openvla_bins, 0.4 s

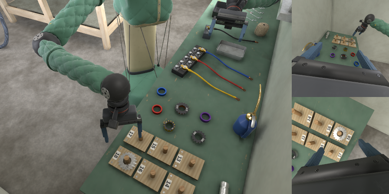R -82 143 703, 5 83 56, -99 12 -10, 110. L 328 -256 795, -39 86 -33, -91 -30 30, 110. Camera 781, 0 -61 -79

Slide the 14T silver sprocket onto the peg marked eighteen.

126 115 131 127 128 128 255 128 128 128 128 128 128 255
